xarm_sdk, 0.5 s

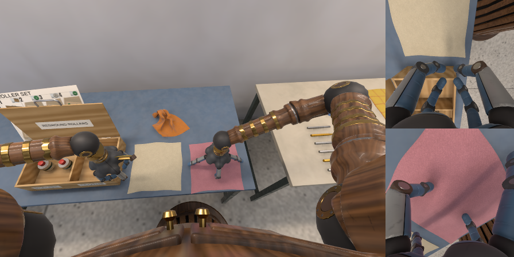R 411 -150 18, 0 0 -100, -100 1 0, 109, tips 0 -65 179, 146 0 157, 0 63 178, -143 0 160. L 359 321 158, 0 -1 -100, -71 -71 1, 33, tips 0 27 179, 27 0 179, 0 -26 178, -27 0 179. Base. Camera 103 -3 923, 52 -4 -86, -7 -100 0
right.set_servo_cartesian([411.0, -150.3, 18.0, 179.9, -0.2, -90.6])
right.set_gripper_position(472)
right.move_thumb(0.0, -65.0, 178.8)
right.move_index(145.7, -0.1, 157.3)
right.move_middle(-0.1, 63.2, 178.3)
right.move_ring(-143.4, 0.1, 159.9)
left.set_servo_cartesian([358.9, 320.8, 158.2, 179.7, -0.3, -45.0])
left.set_gripper_position(144)
left.move_thumb(0.0, 26.6, 178.8)
left.move_index(27.0, -0.3, 178.8)
left.move_middle(-0.3, -26.1, 178.4)
left.move_ring(-26.9, 0.4, 179.2)
base.move(0.0, 0.0, 0.0)

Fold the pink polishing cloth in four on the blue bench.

right.set_servo_cartesian([411.0, -150.3, 12.3, 180.1, -0.2, -90.6])
right.set_gripper_position(465)
right.move_thumb(0.0, -62.3, 178.7)
right.move_index(144.7, -0.1, 158.3)
right.move_middle(0.3, 60.6, 178.9)
right.move_ring(-145.9, 0.1, 157.8)
left.set_servo_cartesian([359.1, 320.9, 157.9, 179.7, -0.2, -45.0])
left.set_gripper_position(146)
left.move_thumb(0.0, 26.5, 178.7)
left.move_index(26.9, -0.4, 178.7)
left.move_middle(-0.3, -26.9, 177.8)
left.move_ring(-26.8, 0.4, 179.2)
base.move(0.1, 0.2, 0.0)
